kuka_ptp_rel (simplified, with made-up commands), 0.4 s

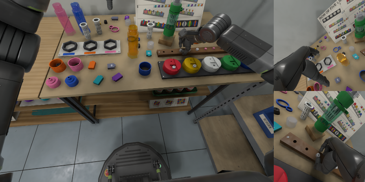R joints 83 56 -71 93 55 -62 41, 634 -311 821, 7 0 -100, 100 0 7, 11, tips 18 28 107, 17 66 108, 7 43 74, -10 40 66, -22 39 59. L joints 104 6 -47 75 44 -111 46, 604 26 1077, 0 0 -100, -100 0 0, 96, tips 15 12 123, 21 -106 124, 4 -106 125, -13 -107 122, -28 -104 102. Torso joints 171. Base. Camera 159 -10 1234, 50 -7 -86, -10 -99 2

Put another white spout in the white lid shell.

R: PTP_REL {A1 -0.58, A2 0.00, A3 -0.08, A4 -0.09, A5 -0.40, A6 0.55, A7 0.17}
R: GRIP(8.6)
R: SET_thumb({thumb_x -0.1, thumb_y 3.3, thumb_z -0.2})
R: SET_index({index_x 0.2, index_y -2.9, index_z -0.1})
L: PTP_REL {A1 0.01, A2 -0.03, A3 -0.02, A4 -0.09, A5 -0.01, A6 0.05, A7 -0.03}
